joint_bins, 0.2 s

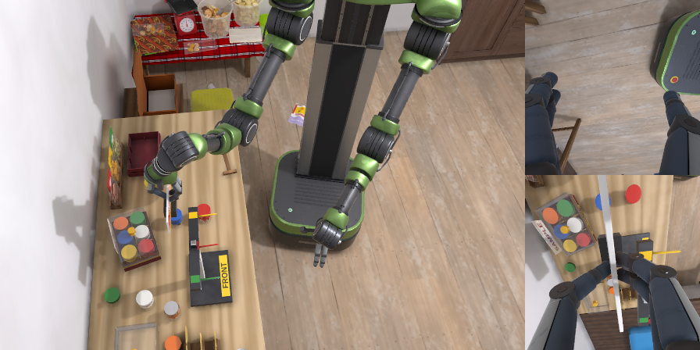R joints 22 53 79 -33 -105 -141, 650 -517 354, -2 1 -100, -21 98 2, 1, tips 0 -8 145, 12 10 147, -12 10 146. L joints -23 42 36 16 -114 25, 567 -19 -14, 0 0 -100, -100 0 0, 126, tips 0 75 145, 12 -74 147, -12 -74 147. Torso joints 595. Base. Camera 1348 -169 1561, -56 -5 -83, -13 99 3

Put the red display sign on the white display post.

116 141 112 124 124 138 0 128 128 128 128 128 128 128 128 128 128 128 128 128 128 128 255 128 128 128 128 128 128 128 128 128 128 128 128 128
